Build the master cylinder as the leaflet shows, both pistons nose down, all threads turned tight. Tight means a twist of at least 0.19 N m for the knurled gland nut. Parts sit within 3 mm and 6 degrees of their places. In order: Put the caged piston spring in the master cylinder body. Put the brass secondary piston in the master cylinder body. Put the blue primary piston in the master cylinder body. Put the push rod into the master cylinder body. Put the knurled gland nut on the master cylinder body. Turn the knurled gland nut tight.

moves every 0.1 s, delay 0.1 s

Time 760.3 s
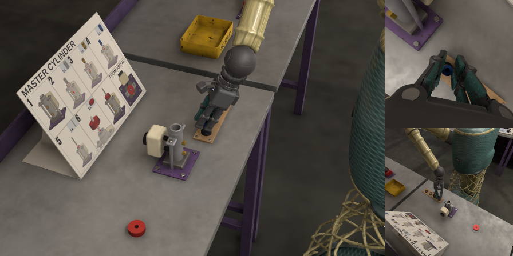C542 R508794578460591498495500600021e576656652

R500484500
R501472499
R501462499
R500456498
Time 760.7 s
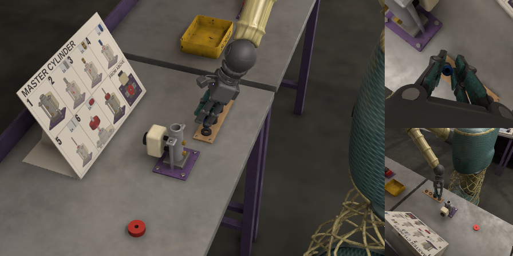C542 R508787578459591498495500600021e580651652

R498454495500499500500
R495456487500497500500
R491461477500495500500
R487472466501494500500
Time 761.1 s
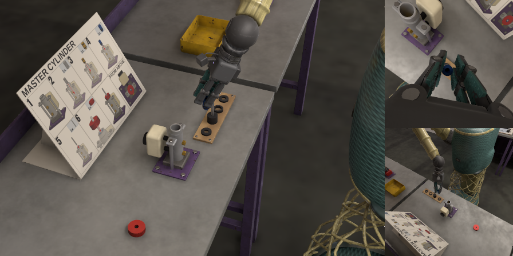C542 R507767575459591497493500600021e590642653

R484483459500492500500
R483493458500492500500
R485497463500492500500
R490499472499494500500
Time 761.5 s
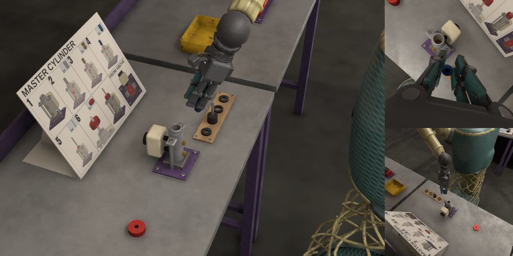C542 R501759559460592493482499598021e585642645

R493499482499496501500
R496499492
hold
hold
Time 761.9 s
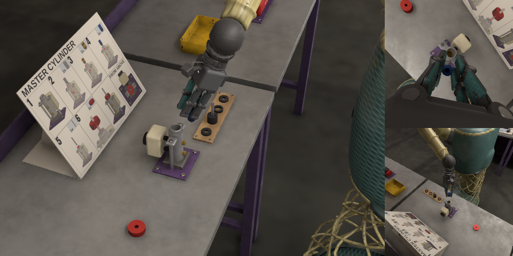C542 R497758550460591490476500597021e580644641

R501500500
R499500499
R492501498
R485503498
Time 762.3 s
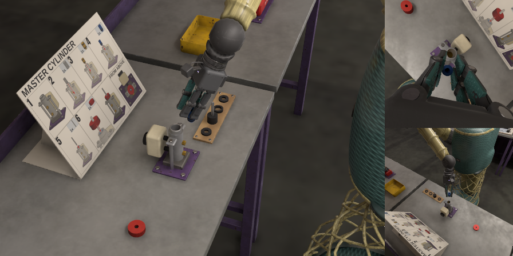C542 R497758550460591490476500597021e580644641

R477505497
R474506497
R483510498
R494513499
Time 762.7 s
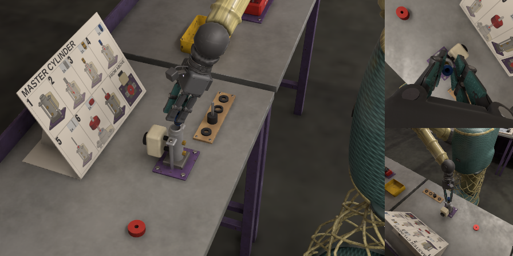C542 R487761549461592490476500597021e574649639

R500514500
R501512500500500500517
R500507499
hold
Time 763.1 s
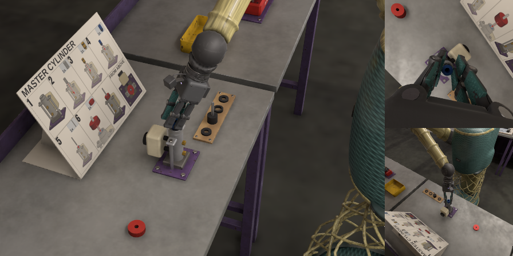C542 R486767548461591490476500597039e571652637

hold
hold
hold
R501494502
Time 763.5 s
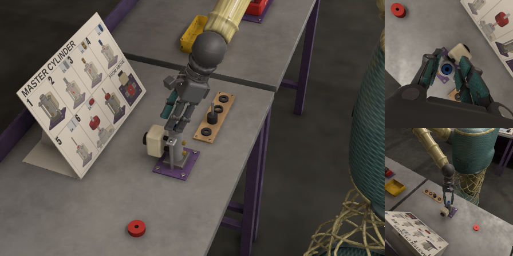C542 R486767548461591490476500597038e571651637

R504488506500501500500
R511491517500503500500
R518499529500504500500e520488516
R523506537500506500500
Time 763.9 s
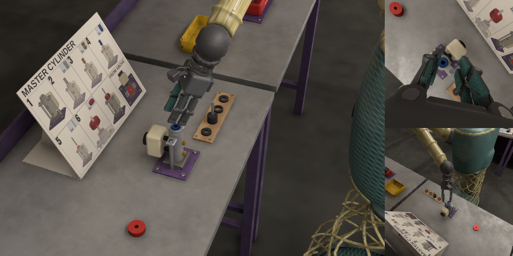C542 R490764554460591491479500598038e574649640

R525509541500507500500
R525510541500507499500
R525510541500506499500
R526510541501506499500
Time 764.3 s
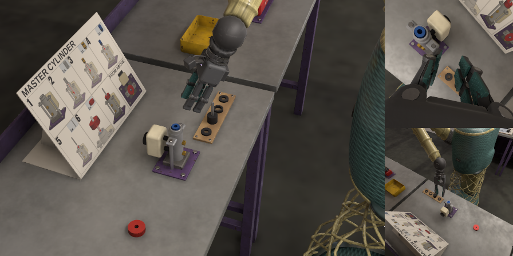C542 R502768574460591495489501599038e587644652

R525511540501507500500
R522516534500506500500
R517521527500505499500
R509521516
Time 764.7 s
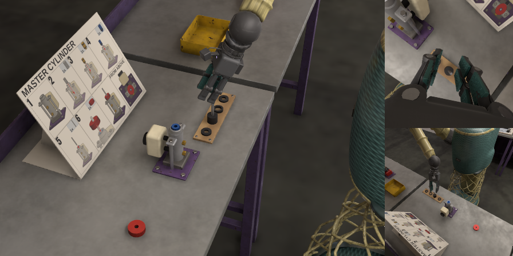C542 R512775589460591499498501600038e595645660

R503517506
R501510501
hold
hold
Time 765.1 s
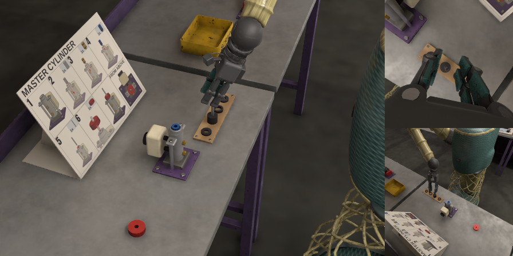C542 R513780591460592499499500600038e593647661

hold
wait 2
R500499499
hold
R499500499
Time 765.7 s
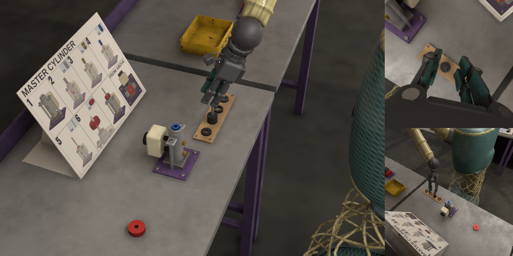C542 R513780591460592499499500600038e593646661

hold
hold
R500506500500500500497
R500512500500500500492
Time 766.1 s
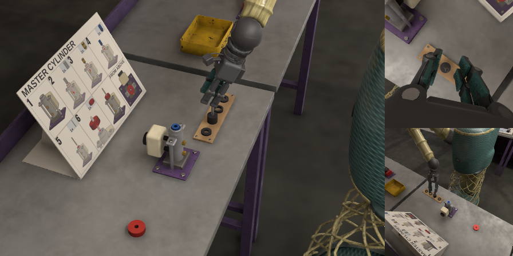C542 R513781591460592499499500600035e592647661

R500517500
R500519500500500500496
R500518500
R500514500
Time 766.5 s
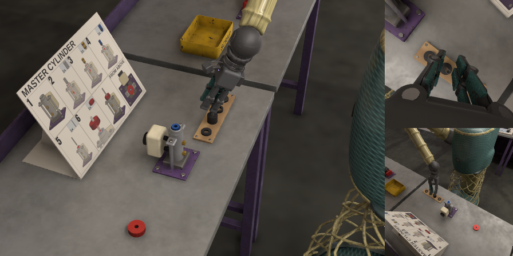C542 R512788591460592499499500600026e588650661

R500508499
hold
hold
R500499500500500500474
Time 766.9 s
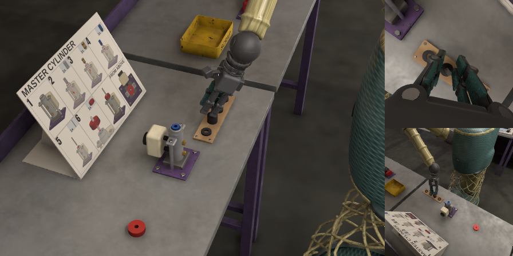C542 R513791591460592499499500600026e585653661

hold
R500500500
hold
hold
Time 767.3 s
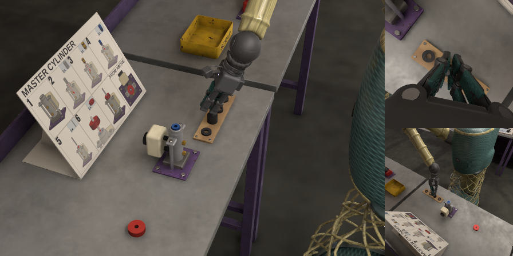C542 R512791591460592500499500600007e585653661

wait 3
R500492499
R500483499
R501473499
R501465499
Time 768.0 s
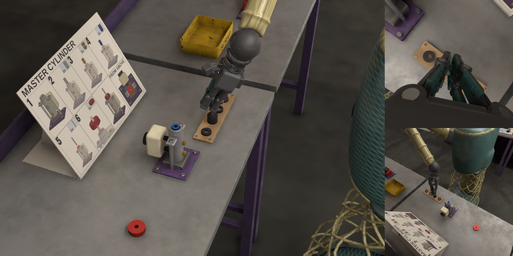C542 R512786591460592500499500600007e590648660

R500457500
R499452498
R497453489500499500500
R493458477500496500500
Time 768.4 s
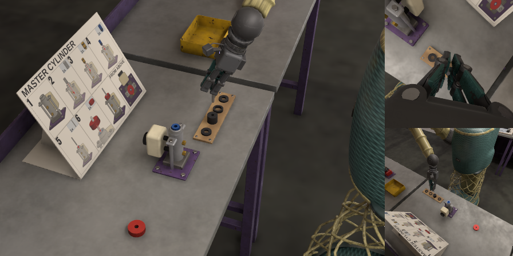C542 R512766590460592499499500600007e601640660

R488472464501494500500
R485487455500493500500
R483496451500492500500
R483498451500491500500
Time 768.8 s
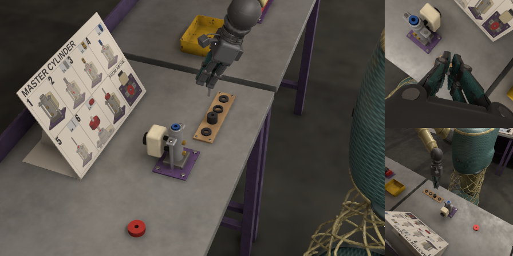C542 R507756573460592496490500599007e594638651

R485499453499492500500
R487499457499493501500
R490499468499494501500
R493499479
